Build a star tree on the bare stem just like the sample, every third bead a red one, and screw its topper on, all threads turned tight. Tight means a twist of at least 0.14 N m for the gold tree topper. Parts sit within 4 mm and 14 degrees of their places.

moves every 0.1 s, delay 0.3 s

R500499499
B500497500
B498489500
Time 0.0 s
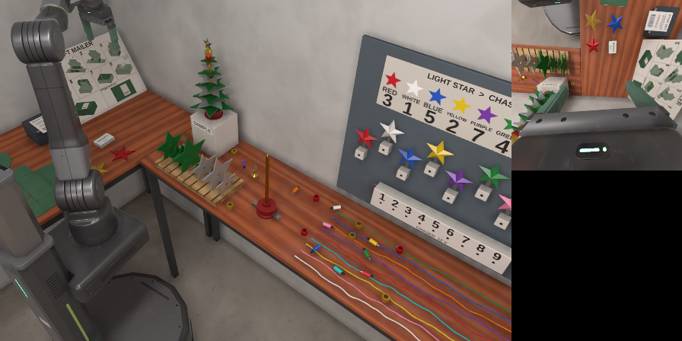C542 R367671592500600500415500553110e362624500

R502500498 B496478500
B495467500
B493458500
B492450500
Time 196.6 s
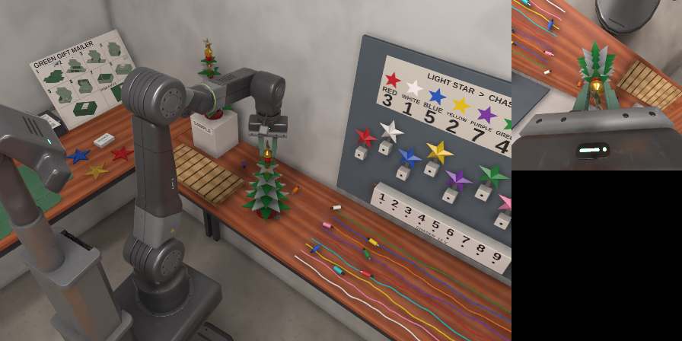C542 R505716499500600500402500519026e443624438

R499499499500558500500
R498499499500558500500
R498499499500558500500
R498499499500558500500
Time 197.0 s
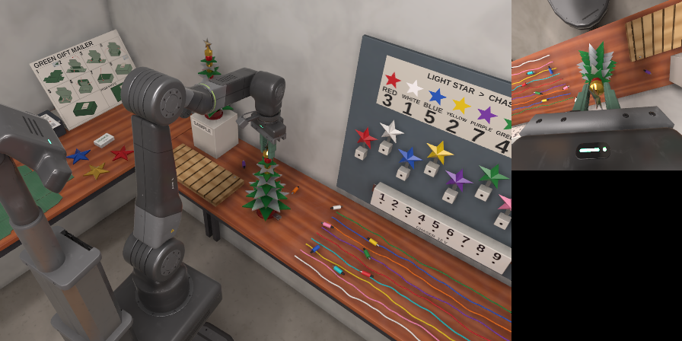C542 R505716499500600500450500587026e443624438

R498499499500558500500
R498499499500558500500
R498499499500558500500
R498499499500558500500
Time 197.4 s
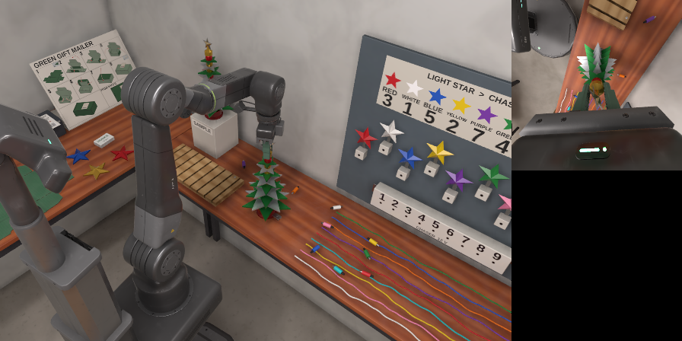C542 R505716499501600500533500594026e443624438

R498499500500559500500
R498499500500559500500
R499499500501554500500
R499499500501534500500
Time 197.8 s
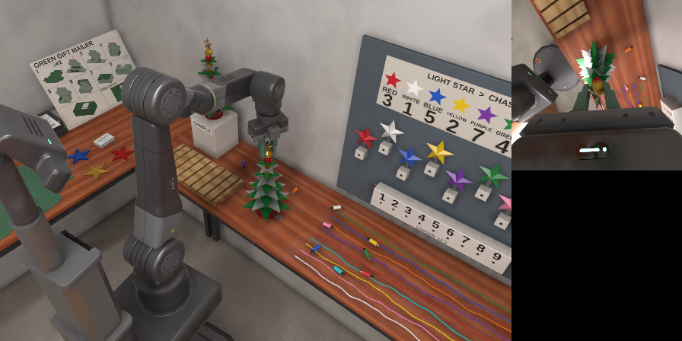C542 R505716499500600500593500536026e443624438

hold
R499499500500502500500
hold
hold
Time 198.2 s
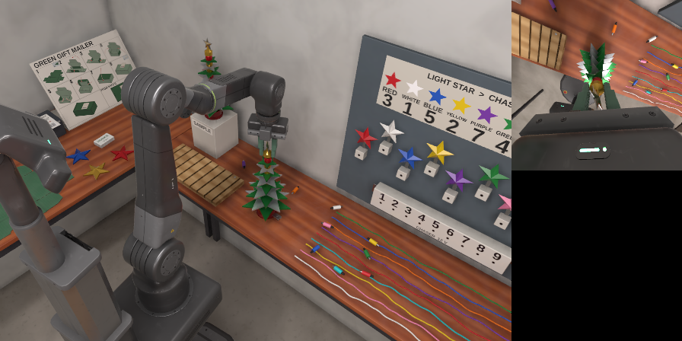C542 R505716499500600500597500475026e444624438

R499499500500500500530
hold
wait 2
R499500499
hold
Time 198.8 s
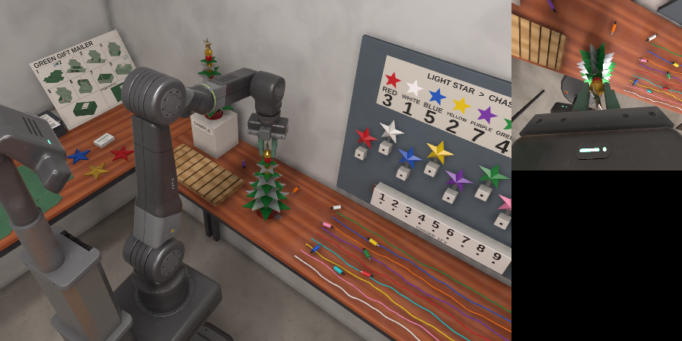C542 R505716499500600500597500474030e444624438

R499500499500496500500
R499499500500476500500
R500499500500454500500
R500499500500443500500
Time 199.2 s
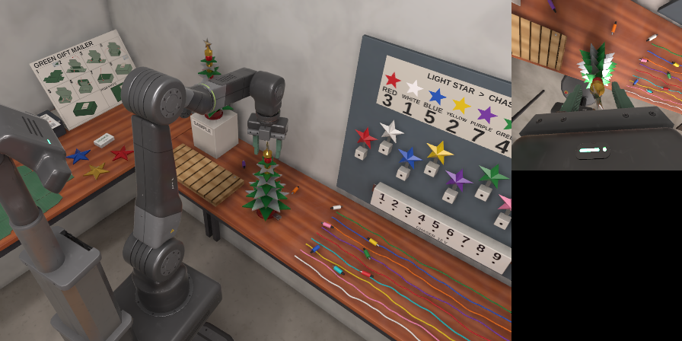C542 R505716499500600500597500475056e444624438

R499500499500441500500
R499500499500441500500
R500499499500441500500
R500499500500441500500
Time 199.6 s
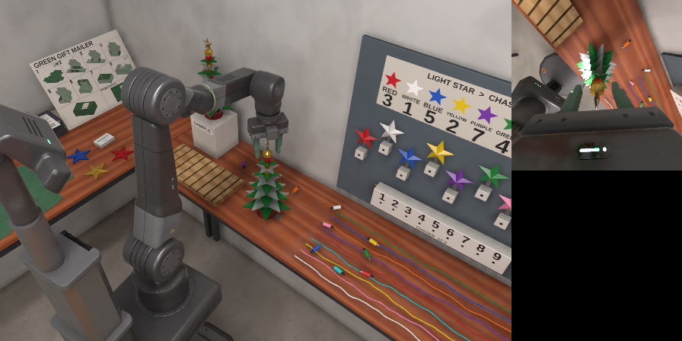C542 R505716499500600500592500540056e444624439

R499500500500441501500
R499500499500441501500
R500499499500441500500
R500499499500441500500
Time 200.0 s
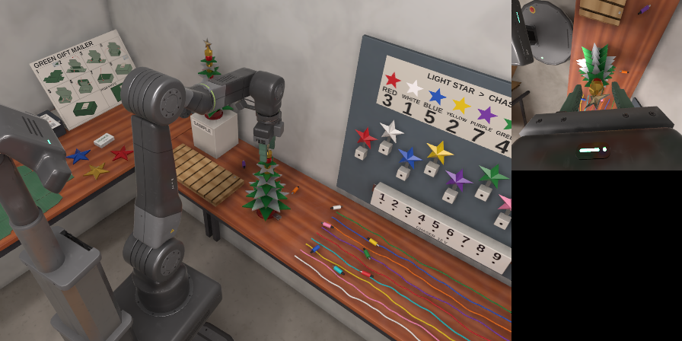C542 R505716499500600500528500596056e443624438

R499500500500441500500
R499500500500442500500
R499499499500442500500
R500499499500441500500
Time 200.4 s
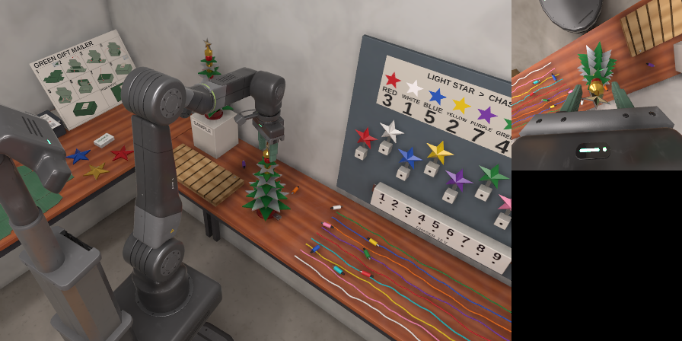C542 R505716499500600500444500583056e444624438

R500500499500441500500
R499500499500441500500
R499499499500445500460
R499499500500465500460
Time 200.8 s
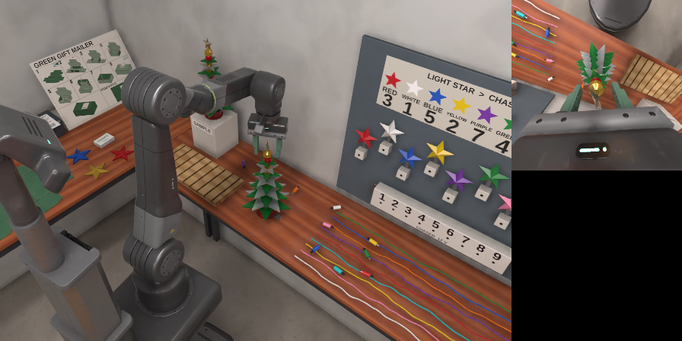C542 R505716499500600500401500511056e444624438

R500500500500487499460
hold
R499499499500500500460
R499499499500500500468
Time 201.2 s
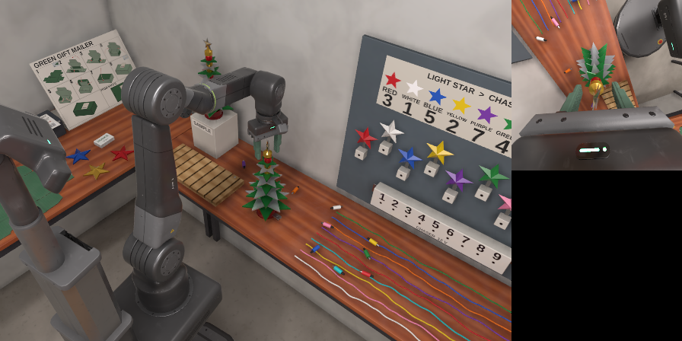C542 R505716499500600500413500450056e444624438

hold
hold
R499499499500505500500
R499499499500525500500
R499499499500546500500
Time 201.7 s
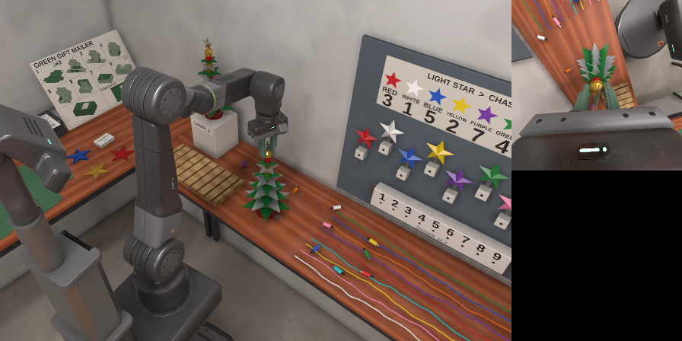C542 R505716499500600500414500449026e443624438

R499499499500556500500
R499499499501559500500
R498499499501559500500
R498499499500559500500
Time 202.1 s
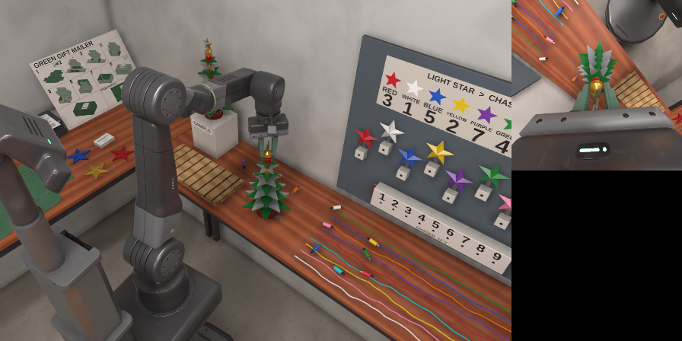C542 R505716499500600500400500493026e444624439

R498499499500559500500
R498499499500559500500
R498499499500559500500
R498499499500559500500
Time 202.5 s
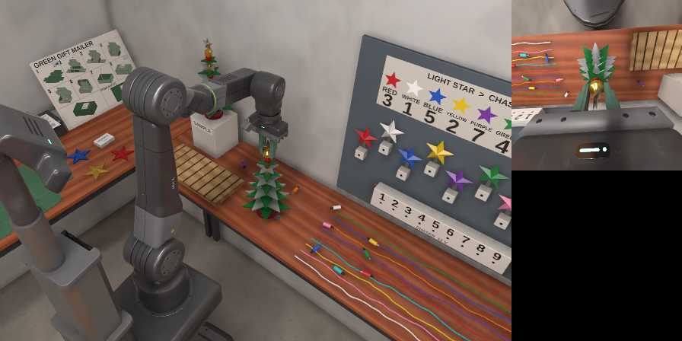C542 R505716499500600500430500572026e444624438

R498499500500559500500
R498499500500558500500
R498499500500558500500
R498499500500559500500
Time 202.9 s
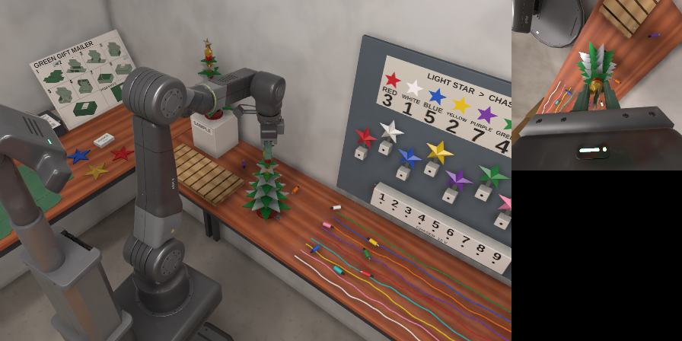C542 R505716499500600500510500599026e444624438

R498499500500559500500
R498499500500559500500
R498499500500559500500
R498499500500555500500
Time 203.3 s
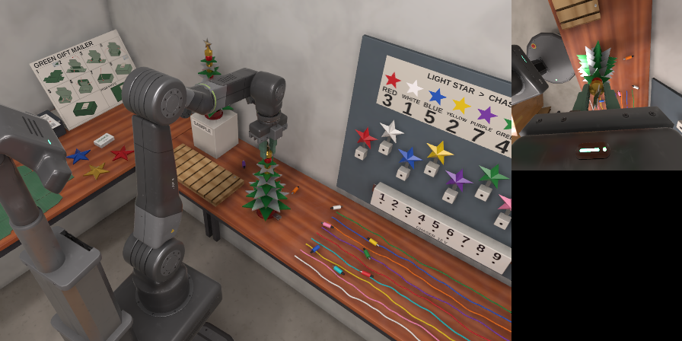C542 R505717499500600500583500557026e444624438

R498499501500535500500
hold
hold
hold
